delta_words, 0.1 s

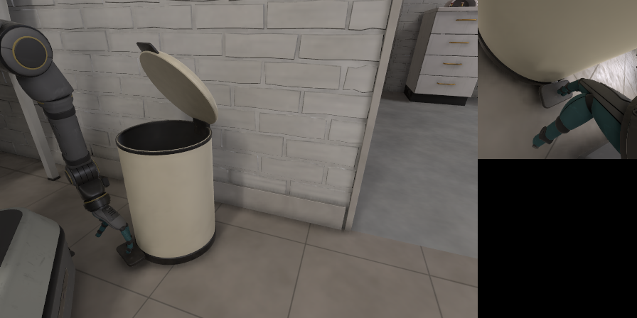R -350 542 605, -27 96 -2, 92 26 -30, 81, tips 13 -10 103, 18 89 104, 7 93 104. Camera 599, 0 43 90, 100 0 0

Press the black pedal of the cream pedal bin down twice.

R up 8 tipaway 0t500500500i500500500m499497501
